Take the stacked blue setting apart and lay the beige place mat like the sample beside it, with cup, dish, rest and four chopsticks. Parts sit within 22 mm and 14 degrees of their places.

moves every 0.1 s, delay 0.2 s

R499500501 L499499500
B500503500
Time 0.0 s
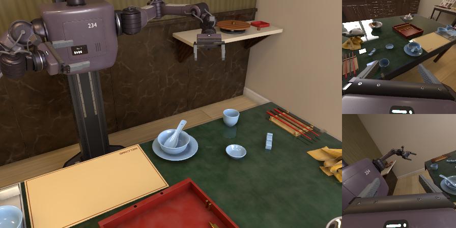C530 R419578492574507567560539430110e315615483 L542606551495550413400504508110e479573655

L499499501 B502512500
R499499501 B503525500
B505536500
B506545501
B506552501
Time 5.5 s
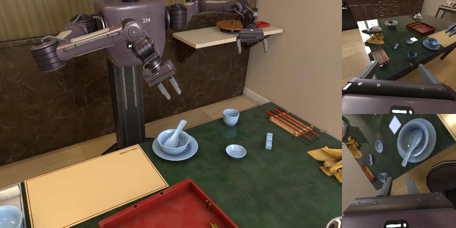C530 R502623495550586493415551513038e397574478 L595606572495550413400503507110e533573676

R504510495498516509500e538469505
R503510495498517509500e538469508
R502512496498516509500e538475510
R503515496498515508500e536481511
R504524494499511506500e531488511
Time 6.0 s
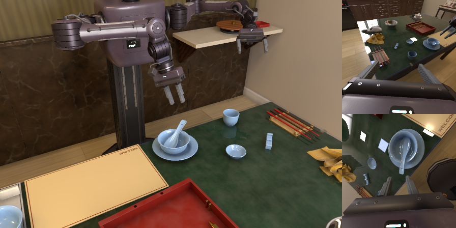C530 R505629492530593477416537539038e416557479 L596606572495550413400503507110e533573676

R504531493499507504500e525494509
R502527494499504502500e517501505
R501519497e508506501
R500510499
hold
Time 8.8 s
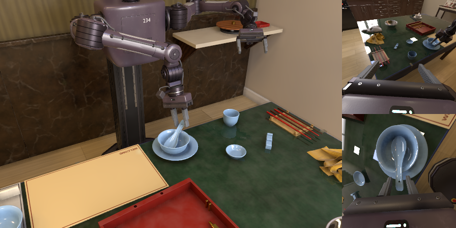C530 R509652486518594472419530551037e432558483 L595606572495550413400503508110e533573676

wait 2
R498498501
R498492501
R499483500
R499470500
R499462501e497477505
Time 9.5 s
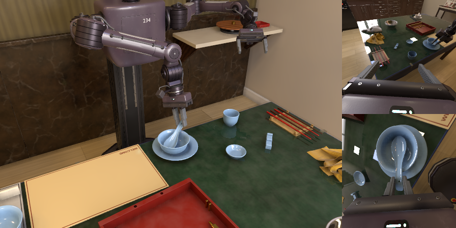C530 R509651486518594472419530551020e432557483 L596606572495550413400503508110e533573676

R498467501e498475507
R498478501e500478508
R499490500e502487506
Re503496503
R499499500
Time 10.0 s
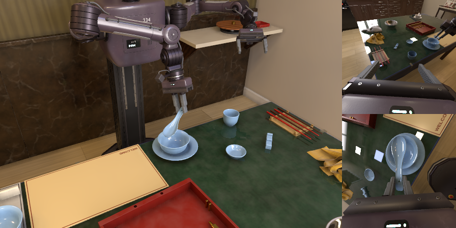C530 R509635486518594472419531551020e429546485 L595606572495550413400503508110e533573676

hold
R498498501
R497492500499500500500
R495486497499499501500e497487504
R484486490499496502500e487481505
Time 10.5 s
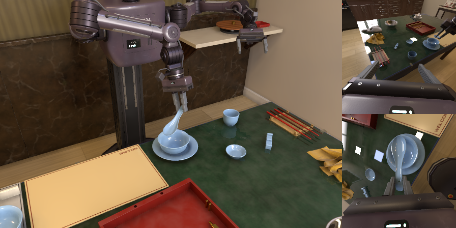C530 R509634486518594472419530551020e429545486 L595606572495550413400503508110e533573676

R472487482497492503500e475484501
R462489474496490505500e464491496
R457492469496488506500e461493497
R455493469496488506500
R455492469496488507500
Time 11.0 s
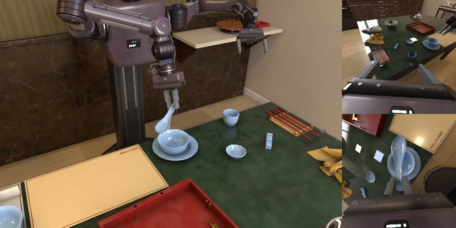C530 R498628479516594470413528540020e418538486 L595606572495550413400503508110e533573676

R455492469496488507500
R455493469496487507500
R454493469496487507500
R454492469497488507500
R455492469497488507500
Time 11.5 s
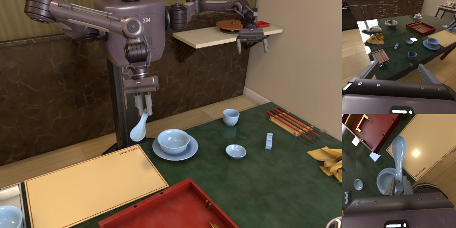C530 R474624461513594467403519516020e394537487 L595606572495550413400503508110e533573676

R455493469497488508500
R455493469497488508500
R455492469497487508500e475505510
R455492469497487508500e478504511
R455492469497488508500e482505509
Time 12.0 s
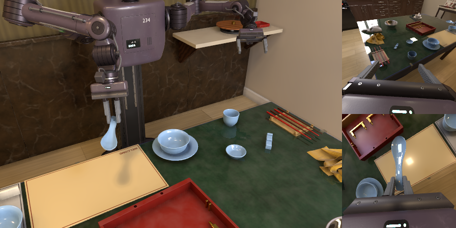C530 R449620444508593465400505492020e375542492 L595606572495550413400503508110e533573676

R455492469498488509500e484506508
R455492469498488509500e488505506
R457493471498488508500e489507505
R461493473498489508500
R471495480498492506500
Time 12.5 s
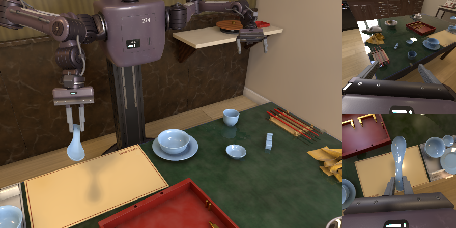C530 R424616426502593462405489469020e365545497 L595606572495550413400503508110e533573676

R481497488499495504500
R491498495e499504499
hold
hold
hold
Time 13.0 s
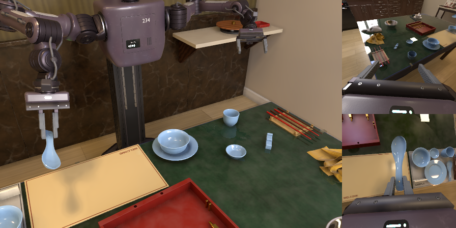C530 R411614417499592461412480457020e362547498 L595606572495550413400504508110e533573676

hold
hold
R500499501
R501499502
hold
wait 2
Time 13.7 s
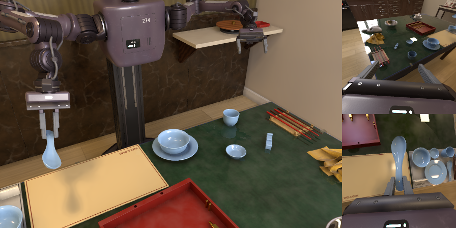C530 R411614417498592461412480457020e362547498 L595606572495550413400503508110e533573676

R498504503500499498500
R497511507500498495500
R494522513500498490500e473534512
R493531519500498486500e466548519
R490538523502497485500e466548527
R490540524503496485500
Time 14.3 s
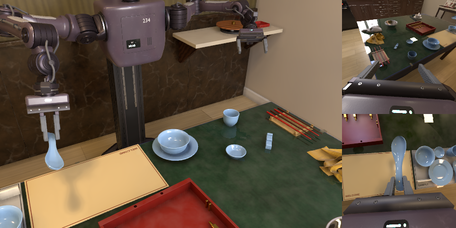C530 R410619420507592461411487455020e355555501 L596606572495550413400503508110e533573676

R491541525504497485500
R492542523505497487500
R494545517504497491500e491510516
R496546510502499495500e496500506
R498541505501500498500e500497498
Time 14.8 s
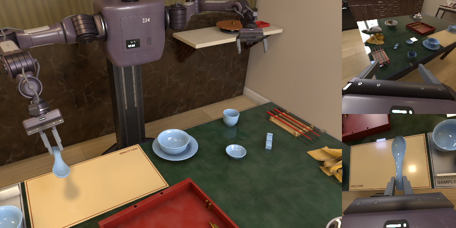C530 R405642433534588468414514451020e341577516 L595606572495550413400504508110e533573676

R499532502e502497494
R500520500e503496494
R499512501500500500513
R499505501
hold
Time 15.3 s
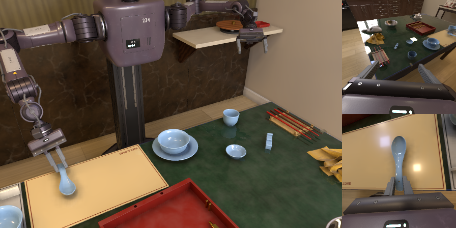C530 R404662435538588470416520450020e341575516 L595606572495550414400504508110e533573676

R500499501
hold
hold
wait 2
R497493502
R495485504
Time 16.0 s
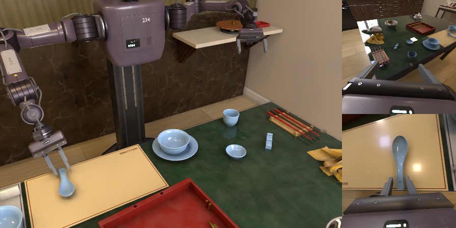C530 R404664435538588470416520450033e341575515 L595606572495550413400504508110e533573676

R493472506
R494462507
R503463509501503499500
R514471512504506498500
R527481516506510497500
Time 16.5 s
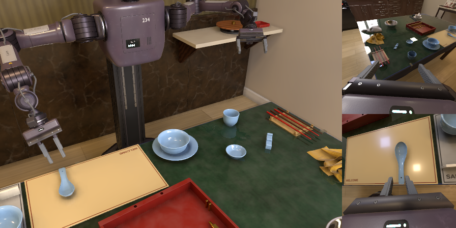C530 R402650438538587470415520451033e339577521 L595606572495550413400504508110e533573676

R537491521508513496500
R542495523508514496500
R543495524508515496500
R543495524508516496500
R543495524508516496500
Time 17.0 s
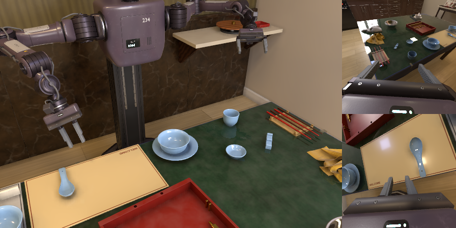C530 R420643448537589473408530474033e340575518 L595606572495550414400503507110e533573676

R543495524508516497500
R543495524508516497500
R544495523507517496500
R544495523506517497500
R543496524506517497500e541482467
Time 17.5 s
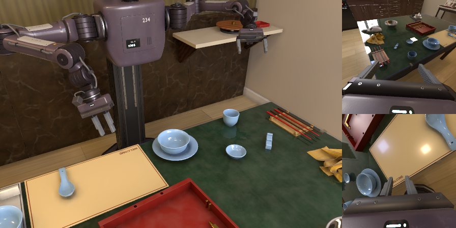C530 R445641461535590475408537507033e350569504 L595606572495550414400503508110e533573676

R543495524506517497500
R543494523506517497500
R543496524507517497500
R542498523506517497500e556487481
R540502520505516497500
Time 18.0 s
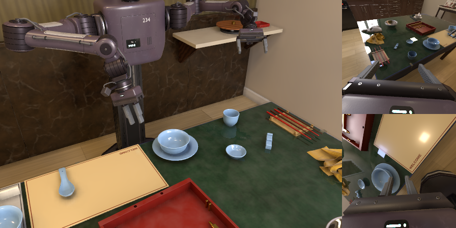C530 R469638473531592475417539540033e373561486 L595606572495550413400503507110e533573676

R533514513504512498500
R523525507503508499500
R512525502502504499500
R504517499
R500508499
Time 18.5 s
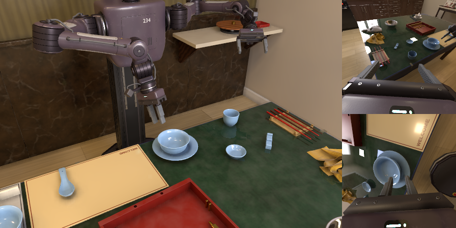C530 R488646481528593475430537561033e399560479 L596606572495550413400503507110e533573676

hold
hold
hold
hold
hold
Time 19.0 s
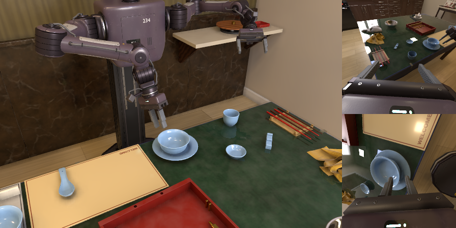C530 R489649480528593475430538561033e401562478 L596606572495550413400503508110e533573676

R498499500
hold
R498500500
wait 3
R501505498
R503512495
R504518494
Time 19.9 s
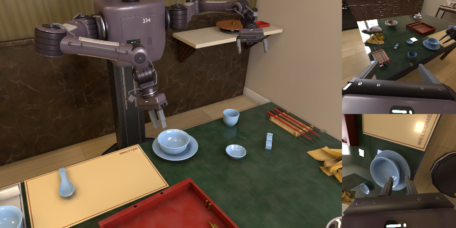C530 R488649480528593475430538561033e401562478 L595606572495550413400503508110e533573676

R505520494
R504518495
R503513497
R501506499e504500500
hold
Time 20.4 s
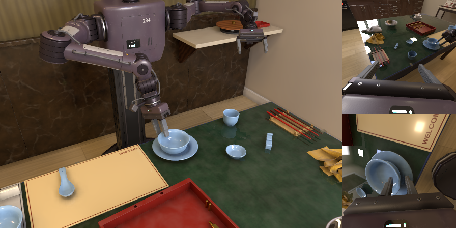C530 R491658477528593476430537561033e404568477 L596606572495550413400503508110e533573676

R499499500
R499500500500500500467
hold
hold
hold
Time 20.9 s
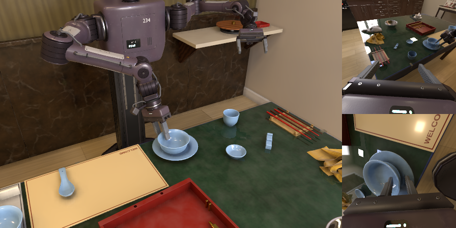C530 R492660477528593475430537561033e405568477 L595606572495550413400503508110e533573676

hold
hold
R499497500
R499491500
R499482501
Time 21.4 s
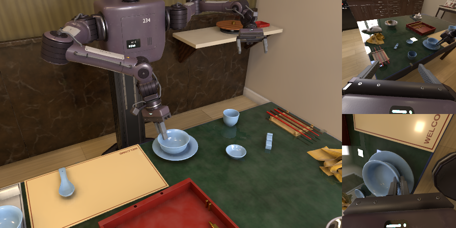C530 R491660477528593476430537561007e405568477 L595606572495550413400503508110e533573676

R499470501
R499461501
R499466500
R499478500
R499489500
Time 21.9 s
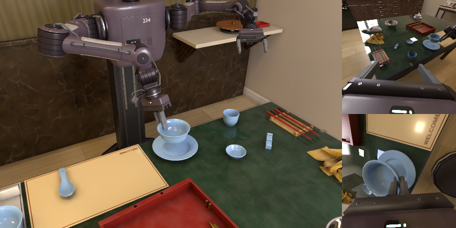C530 R492646477528593475430537561007e403562478 L595606572495550413400503508110e533573676

hold
hold
hold
R495499494499502499500
R490498485499504499500e492498501
R484498472500507499500e487497502
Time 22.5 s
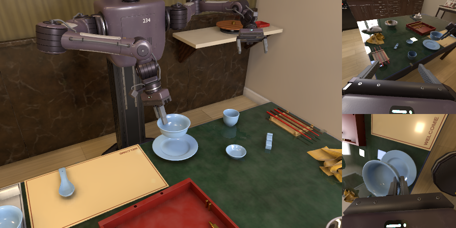C530 R492643477528593476430537561007e402560478 L595606572495550413400503508110e533573676

R478497461500510499500
R474497454500512500500
R473497452499513500500
R474499452499513500500
R475503455499512500500
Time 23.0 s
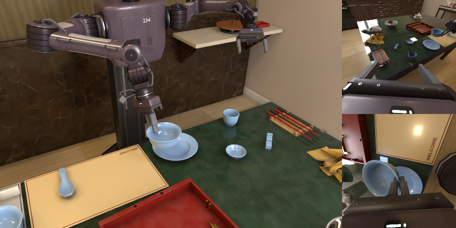C530 R482642460524593472441537571007e394560479 L595606572495550413400503508110e533573676

R480515465499509499500
R486527477499506499500e501511498
R493534489e506511497
R498533498
R500525502
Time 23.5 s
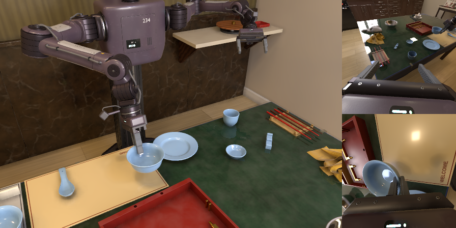C530 R471649438518593467455538581007e389564480 L595606572495550413400503508110e533573676

R499515502500500500513
R499506501
hold
hold
hold
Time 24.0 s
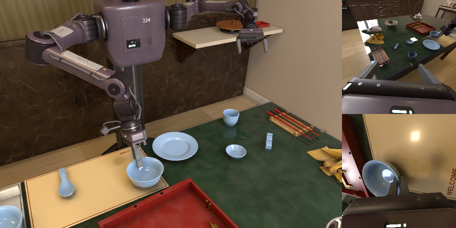C530 R471661438518593467456538581007e391568479 L595606572495550413400503508110e533573676

hold
hold
hold
R498493503
R496485505
R494474508
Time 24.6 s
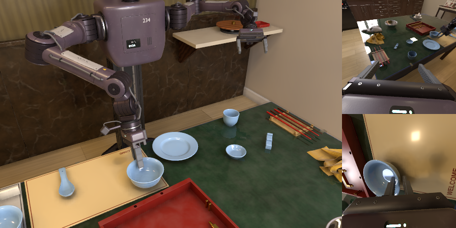C530 R470661438518593467456538581020e391568479 L595606572495550413400503508110e533573676

R494467510500500500540
R495466508500499499540
R497470507500498498540
R499481507499495496539
R500491508498491493500e481499507
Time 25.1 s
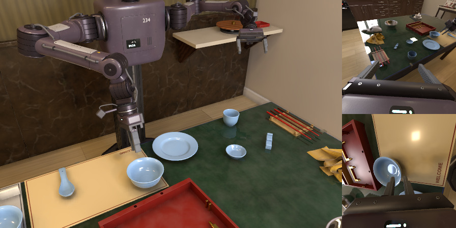C530 R468645442520592467455539581030e386563481 L595606572495550413400503508110e533573676

R501497510497488491500
R501499511497487490500
R501499512497486489500
R502498513496486489500
R501498514496486489500
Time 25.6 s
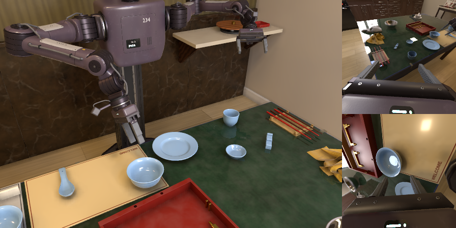C530 R469641447539586468447549569062e373564486 L595606572495550413400503508110e533573676

R501498513496486489500
R501498513496487489500
R501498514495487489500
R501498515494487489500
R500497515494487489500
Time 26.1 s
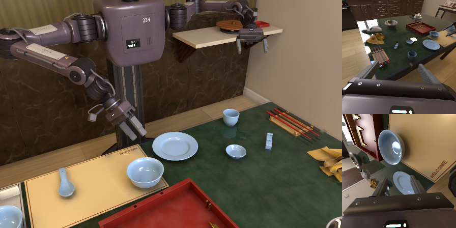C530 R471640454563573475443566550062e359570495 L595606572495550413400503508110e533573676

R500497515494487489500
R500497515494487489500
R500497515493488489500
R500497515492489488500
R500497515492489488500
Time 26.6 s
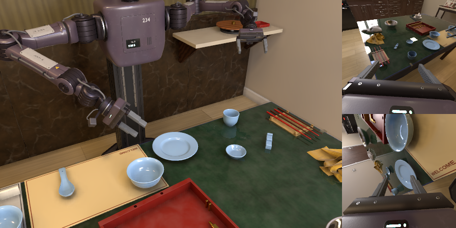C530 R471639462582556485449582527062e351574502 L595606572495550413400503508110e533573676

R500498515492489489500
R501504514492491490500
R501513511493493491500
R503525507496495494500
R505534504498497497500
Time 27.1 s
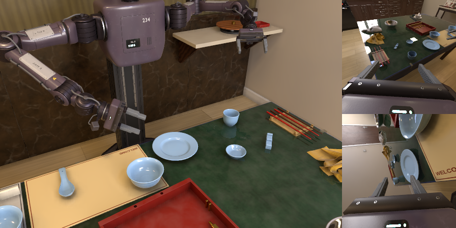C530 R472640470593536495464593505062e348576505 L595606572495550413400503508110e533573676

R505529502e517508483
R502519501e512505489
R500508501
R499502501
hold
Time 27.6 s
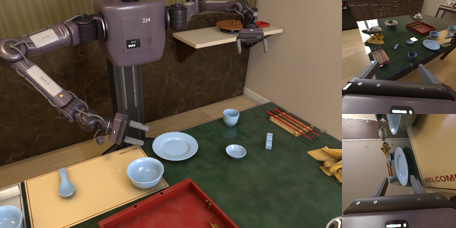C530 R474654471595532498468595500062e356580498 L595606572495550414400503508110e533573676

hold
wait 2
R502503500
R506508500
R509509500
R511506499
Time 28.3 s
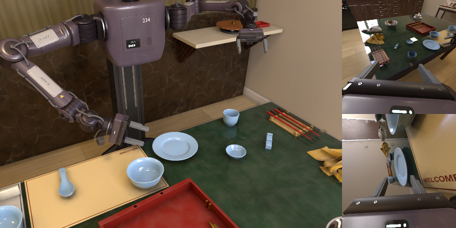C530 R475654471595532498468595501062e356581497 L595606572495550413400503508110e533573676

R512503500
R513501501
R513500500
R513500500
R512501500
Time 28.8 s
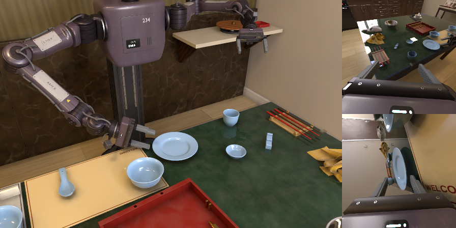C530 R481657471595532498468595501061e362583493 L595606572495550413400504508110e533573676

R510500501
R506500501500500500460
R504500501500500499460
R502500500500500499460
hold
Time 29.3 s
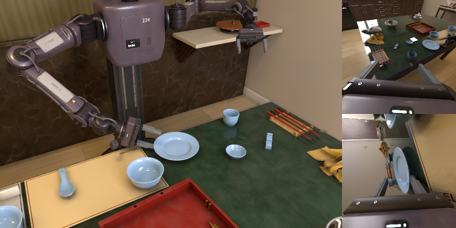C530 R486657471594533498467594501061e365584491 L595606572495550413400504508110e533573676

R501500500500500500460
R499499501500500500460
R498498501499500499470
hold
R499499500500500500500
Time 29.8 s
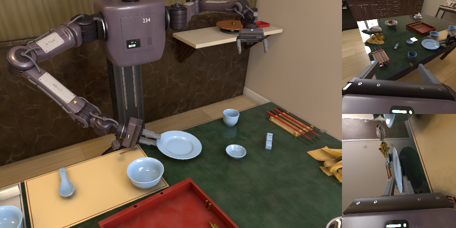C530 R487658471594533498467594501016e366585490 L596606572495550413400503507110e533573676

hold
R500497500
R499491501
R499482501
R499469501e490487505
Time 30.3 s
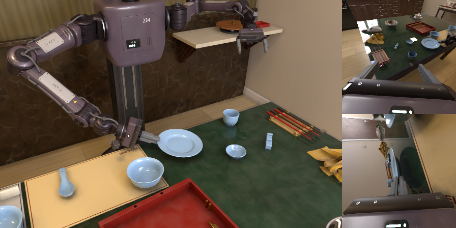C530 R487658471594533498467594501003e366585490 L595606572495550413400503508110e533573676

R498460500e486484508
R499465500500500498500e488487507
R499478501
R499489501
hold
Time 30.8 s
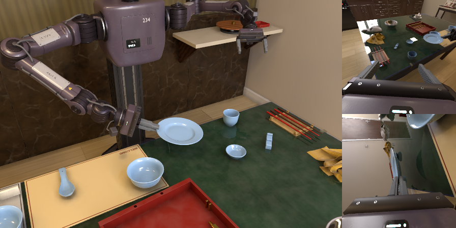C530 R486643471594533497467594501003e360578494 L595606572495550413400503508110e533573676

hold
hold
R493499498500502499500
R484498493500504499500
R470498487500507499500
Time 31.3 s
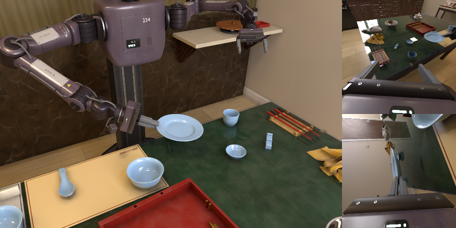C530 R486640471594533497467594501003e359577494 L595606572495550413400503508110e533573676

R458498482500509500500
R451498478500511500500
R450497478500512500500
R449498479500512500500
R448498480500512500500
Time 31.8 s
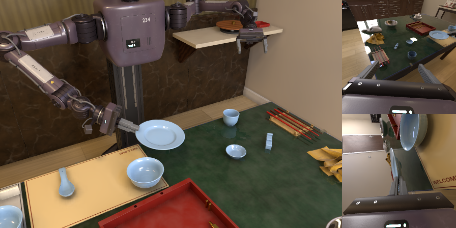C530 R466640461592534482467594507003e348576506 L595606572495550413400503508110e533573676

R447499482500512500500e483497536
R447500483500512500500e485499535
R447501484500512500500e488499532
R450504486501511500500e492498526
R462515489500509500500e497499511
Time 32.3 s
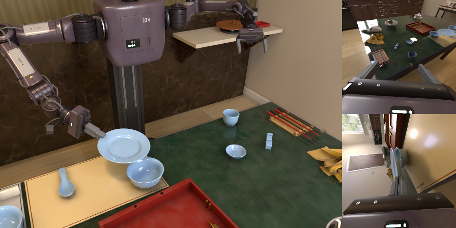C530 R437640451585536461467593515003e337574526 L595606572495550413400504508110e533573676

R476527493500506500500
R488534496
R496533499e509501471
R500525501e510501474
R501515502499500500540e506501484
